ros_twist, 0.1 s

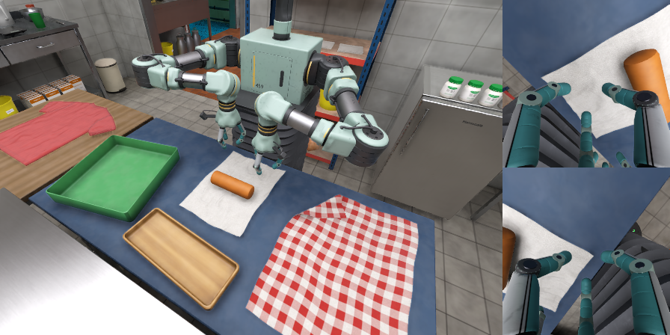R 318 -61 70, 0 0 -100, -100 2 0, 51, tips 0 -34 147, 29 17 147, -29 17 147. L 370 123 69, 1 0 -100, 100 -2 1, 55, tips 0 36 147, 30 -17 147, -31 -18 146. Base. Camera 927 373 647, -63 -34 -70, -49 87 1

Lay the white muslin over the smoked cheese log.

right_twist: {linear: {x: -0.004, y: 0.079, z: -0.055}, angular: {x: 0.00, y: 0.00, z: 0.00}}
right_gripper: {position: 0.051}
right_thumb: {thumb_x: 0.000, thumb_y: 0.000, thumb_z: 0.000}
right_index: {index_x: 0.000, index_y: 0.000, index_z: 0.000}
right_middle: {middle_x: 0.000, middle_y: 0.000, middle_z: 0.000}
left_twist: {linear: {x: -0.121, y: 0.085, z: -0.051}, angular: {x: 0.00, y: 0.00, z: 0.00}}
left_gripper: {position: 0.045}
left_thumb: {thumb_x: 0.000, thumb_y: 0.053, thumb_z: 0.020}
left_index: {index_x: 0.069, index_y: -0.044, index_z: 0.030}
left_middle: {middle_x: -0.074, middle_y: -0.047, middle_z: 0.030}
cmd_vel: {linear: {x: 0.000, y: 0.000}, angular: {z: 0.00}}
